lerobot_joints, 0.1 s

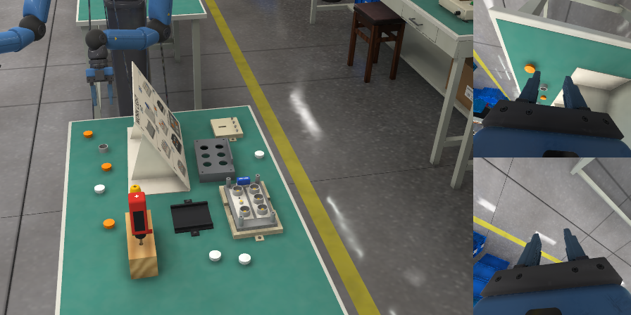R joints 21 23 81 0 -104 8, 540 -396 94, 0 0 -100, 50 87 0, 46. L joints -35 3 104 -19 -91 47, 478 27 96, 41 11 -91, -26 97 0, 46. Torso joints 733. Base. Camera 2293 588 1089, -83 -3 -56, -5 100 1
{"right_j1.pos": 21.4, "right_j2.pos": 23.1, "right_j3.pos": 80.7, "right_j4.pos": 0.2, "right_j5.pos": -103.6, "right_j6.pos": 8.5, "right_grip.pos": 49, "left_j1.pos": -34.7, "left_j2.pos": 3.5, "left_j3.pos": 104.3, "left_j4.pos": -18.7, "left_j5.pos": -90.7, "left_j6.pos": 46.5, "left_grip.pos": 49, "t1.pos": 732.8, "forward.pos": 0.0, "left.pos": 0.0, "turn_left.pos": 0.0}

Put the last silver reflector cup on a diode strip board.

{"right_j1.pos": 21.5, "right_j2.pos": 23.1, "right_j3.pos": 80.5, "right_j4.pos": 0.2, "right_j5.pos": -103.6, "right_j6.pos": 8.5, "right_grip.pos": 50, "left_j1.pos": -33.7, "left_j2.pos": 4.6, "left_j3.pos": 102.8, "left_j4.pos": -18.4, "left_j5.pos": -90.1, "left_j6.pos": 45.8, "left_grip.pos": 49, "t1.pos": 732.8, "forward.pos": 0.0, "left.pos": 0.0, "turn_left.pos": 0.0}
